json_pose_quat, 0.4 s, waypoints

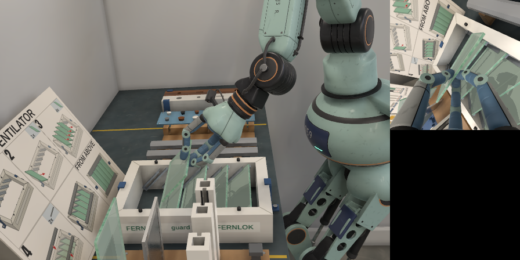R 488 262 136, 71 -15 -69, -65 23 -72, 0, tips 0 -9 146, 5 6 146, -5 6 146. Base. Camera 617 1056 586, -17 -89 -43, -97 22 -8
{"arm": {"position": [0.488, 0.262, 0.136], "rotation": [0.260, -0.545, 0.740, -0.296], "gripper": 0.000, "thumb": [0.000, -0.009, 0.146], "index": [0.005, 0.006, 0.146], "middle": [-0.005, 0.006, 0.146]}, "base": [0.000, 0.000, 0.000]}

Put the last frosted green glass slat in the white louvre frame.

{"arm": {"position": [0.497, 0.258, 0.128], "rotation": [0.266, -0.546, 0.733, -0.306], "gripper": 0.025, "thumb": [0.000, 0.016, 0.130], "index": [-0.021, -0.012, 0.124], "middle": [0.019, -0.012, 0.125]}}
